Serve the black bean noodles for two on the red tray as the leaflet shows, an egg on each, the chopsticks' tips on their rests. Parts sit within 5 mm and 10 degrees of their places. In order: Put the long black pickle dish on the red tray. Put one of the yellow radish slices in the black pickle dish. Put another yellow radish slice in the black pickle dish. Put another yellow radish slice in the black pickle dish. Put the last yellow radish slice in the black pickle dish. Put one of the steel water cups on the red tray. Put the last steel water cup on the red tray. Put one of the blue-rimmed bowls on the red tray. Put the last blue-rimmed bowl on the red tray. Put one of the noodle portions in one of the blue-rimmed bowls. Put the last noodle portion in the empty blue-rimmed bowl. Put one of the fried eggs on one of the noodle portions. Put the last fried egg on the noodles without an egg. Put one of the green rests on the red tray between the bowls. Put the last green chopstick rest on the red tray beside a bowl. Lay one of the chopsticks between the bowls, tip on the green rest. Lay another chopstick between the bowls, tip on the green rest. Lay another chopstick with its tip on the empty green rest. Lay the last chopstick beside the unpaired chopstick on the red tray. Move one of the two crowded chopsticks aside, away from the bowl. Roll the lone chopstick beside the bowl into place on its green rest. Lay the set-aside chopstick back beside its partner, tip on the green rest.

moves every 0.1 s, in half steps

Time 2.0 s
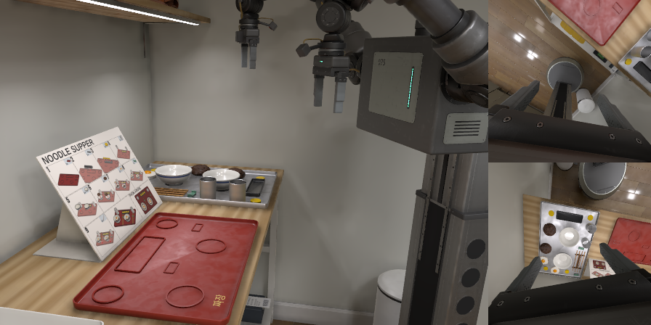C515 R504516627500600500524500403110e565441646 L554535512500600500476500597110e555454451

R501474498e496470507 L501474498e494470501
Re498484503
L500498500
hold
hold
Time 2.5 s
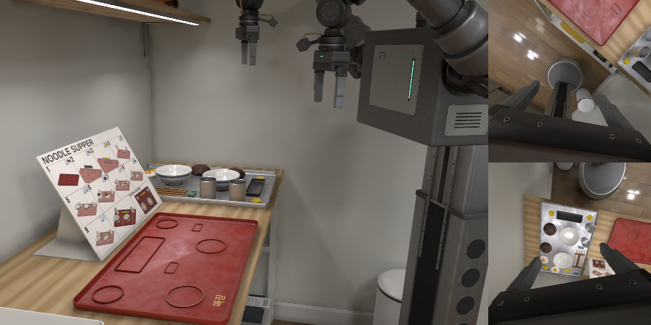C515 R504513627500600500524500403110e564437647 L554532512500600500476500597110e554450451

hold
R507500493500498500500 L500498486500494500500e511488486
R512504481500496500500 L497498467500488500500e522480469
R519510470500492500500 L496498443500482500500e524488444
R527514461500490500500 L496498424502474501500e522500424
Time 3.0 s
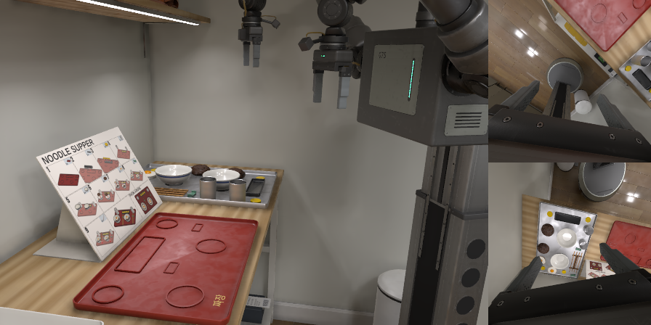C515 R507514623500600500528500404110e565438647 L553532504500600500466500594110e557448444

R534518450500488500500 L496500405500468500500e526508407
R539522442500484500500 L498500395500466500500e544498405
R543524440500484500500 L502500392500464500500e560490406
R546524439500484500500 L507498396500464500500e562498409
R548526440498482499500 L512498396498464499500e560512410
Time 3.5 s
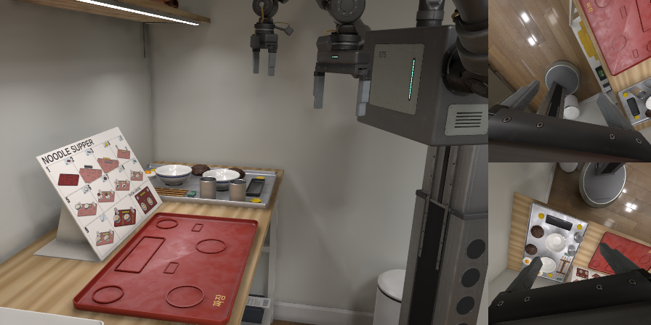C515 R518521607500600500541501409110e565438648 L554532476500600501438499578110e570448419

R545526444498484499500 L512500399498464499500e568508420
R537520453498486499500 L513500409500466500500e572498435
R530516460498488499500 L514498421500470500500e564502444
R524514470498492499500 L513498442498478499500e545508460
R517510480500494500500 L510500461498486499500e534502477
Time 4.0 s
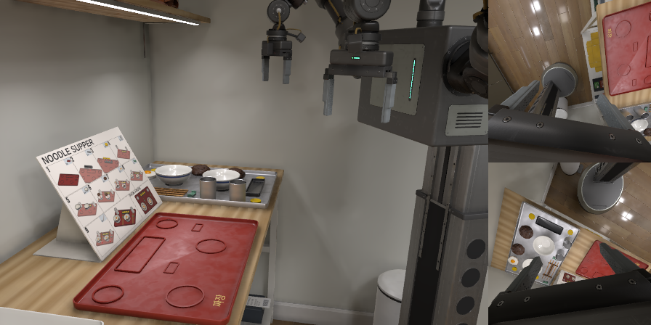C515 R527526596500600500551500414110e563437646 L557532455500600501419500559110e586450401

R508504491 L503500481497492501500e520494491
hold
R499500502498500499500
R499500502
B500500499
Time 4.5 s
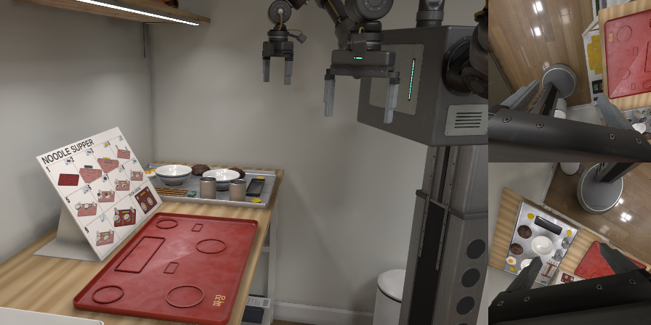C515 R527526596500600500552500414110e563437646 L557532454500600500418500557110e588449400

B500500490
B500500474
R501500503 B500500457
L498498506 B500500443
R500502507 B500500437
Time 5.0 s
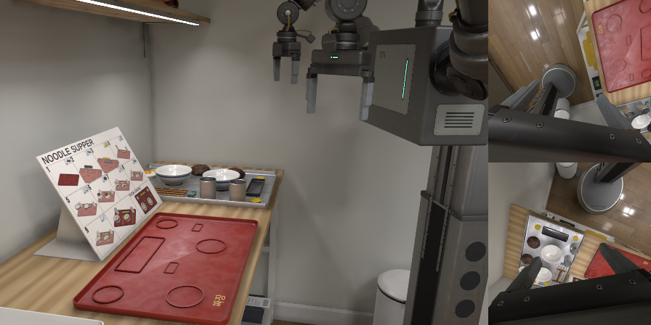C515 R537526609500600500539500408110e577437653 L547532465500600500427500568110e573449406

B500500436
B500500442
R502498497 B500500454
B500500471
R499498494 L500500496 B501500488
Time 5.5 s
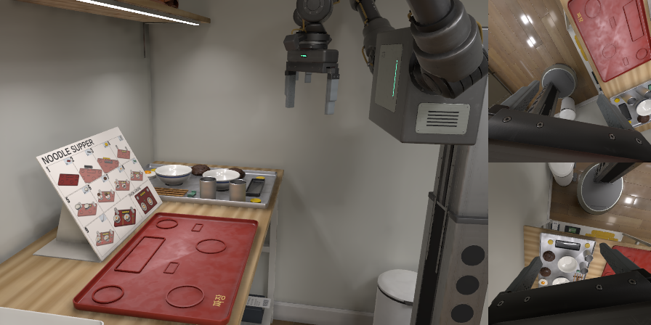C515 R552526625500600499523499403110e601437661 L537532480500600500439500580110e551449420

L500500496 B510500498
B526500502
R491502499 L492504497501500498500 B540500501
L483506501 B548500501
B550500500
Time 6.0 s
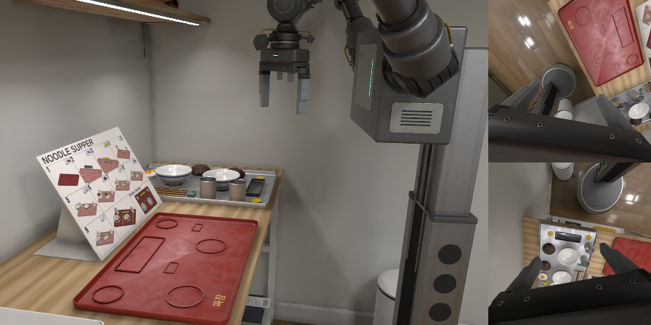C515 R533526625500600500523500403110e586437662 L519532481500600500439500580110e535450420

B546500500
B533500500
B517500500
B504500504
B500500514
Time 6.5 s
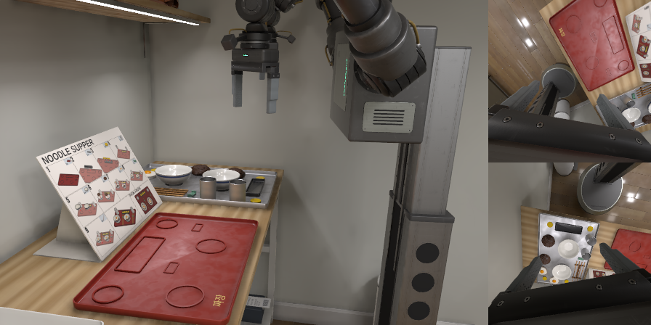C515 R520526626500600500523499403110e570437663 L506532481501600500439500579110e521450421

B499500527
L497502498 B500500539
R490502496 B500500549
B500500559
R502498497 B500500566
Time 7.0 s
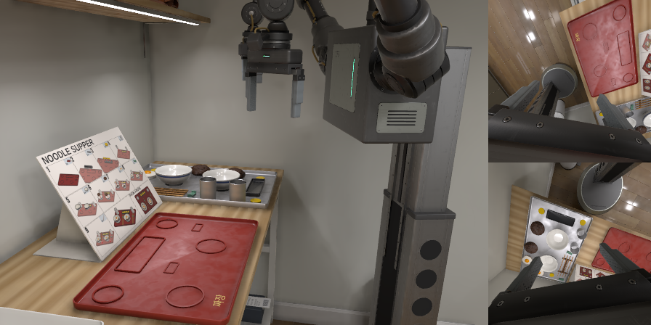C515 R505526610500600500541499409110e551437657 L518532465500600500426500567110e540450410

B500500571
R503498499 B500500576
R498500499 L501500498 B500500578
B500500575
B500500573
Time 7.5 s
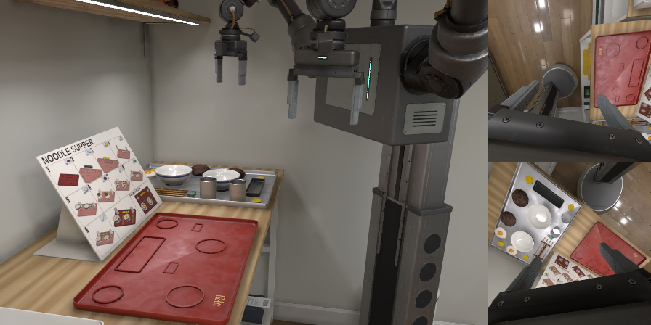C515 R488526580500600500564500424110e519437638 L541532445500600500410500544110e577450398

B500500568
B500500561
L501498503 B500500551
B500500541
R498502503 L496500502 B500500529
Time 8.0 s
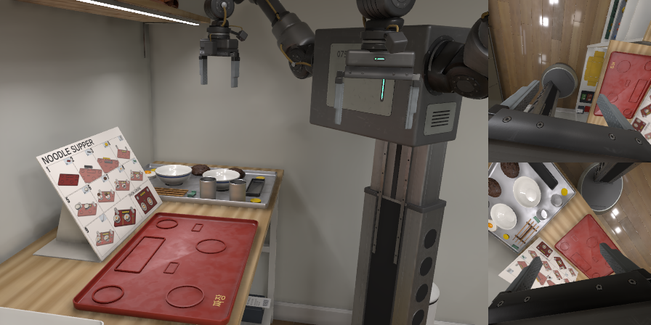C515 R482526557500600500578500438110e499437618 L560532435500600500403500525110e607450396

R500500504 B500500517
R501500506 L498500503
hold
hold
hold
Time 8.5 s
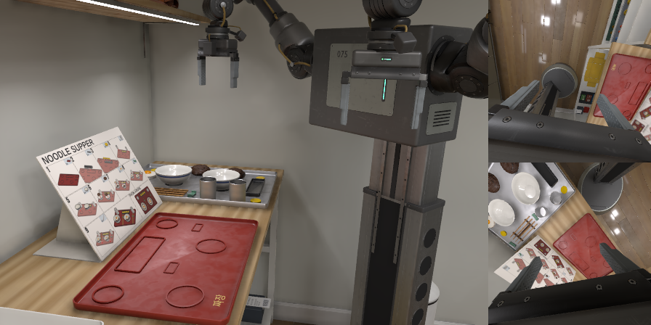C515 R481526555500600500579500439110e496437615 L562532435500600500403500523110e610450396

hold
hold
L501500498
hold
hold
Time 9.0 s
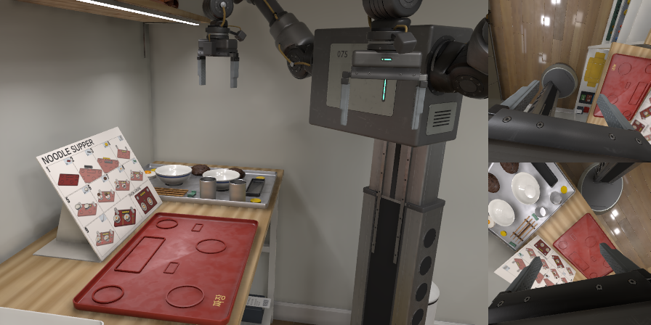C515 R481526555500600500579500439110e496437615 L562532434500600500403500523110e610450396

hold
hold
R499500502
R497500505
R492498512501500503500
R485498519500500504500e516496512
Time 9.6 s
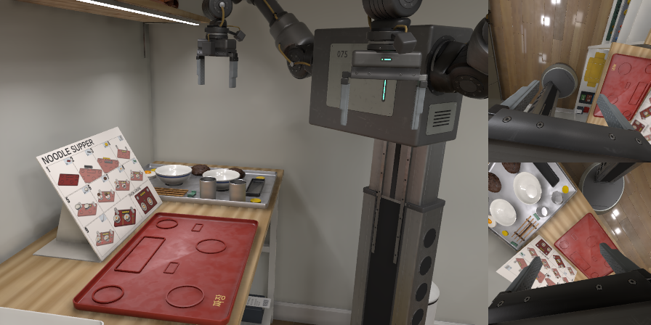C515 R480526557499600500579501439110e497437616 L562532434500600500403500523110e610450396

R480496528500500507500e521494518
R477496535499500509500e525496523
R475496543499500509500e529496528
R474496552501502510500e533498530
R471496560502502511500e535500534
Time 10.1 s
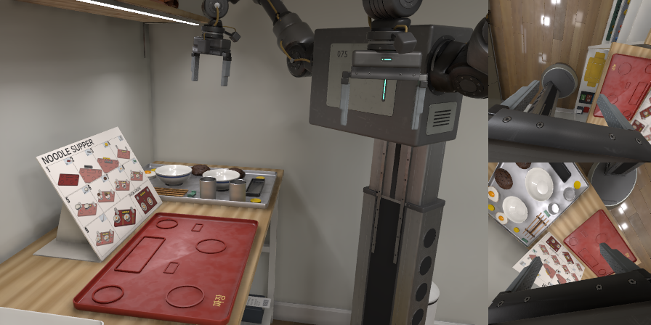C515 R473525568491600499579507439110e504436623 L562532434500600500403500523110e610450396

R471498567502500511500e539504539
R472500577502500511500e546506543
R478502583502502511500e548508547
R481506590502502511500e549514550
R486510596502500511500e552520552
